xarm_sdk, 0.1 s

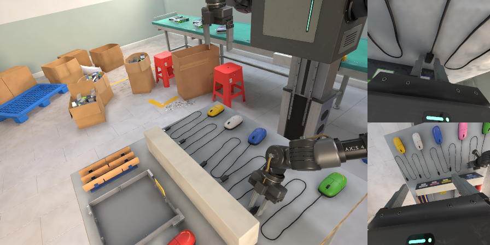R 370 -113 1255, 0 0 -100, 0 100 0, 110. L 534 239 799, 48 -1 -88, 2 100 0, 27. Camera 894 507 1502, -38 -72 -59, -82 55 -14
right.set_servo_cartesian([370.2, -112.9, 1255.1, -180.0, 0.0, 180.0])
right.set_gripper_position(850)
left.set_servo_cartesian([533.6, 239.0, 798.9, -180.0, 28.8, 178.8])
left.set_gripper_position(211)

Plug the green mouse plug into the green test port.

right.set_servo_cartesian([370.0, -113.2, 1255.0, -180.0, 0.0, 180.0])
left.set_servo_cartesian([534.2, 238.9, 797.2, -180.0, 28.9, 178.8])
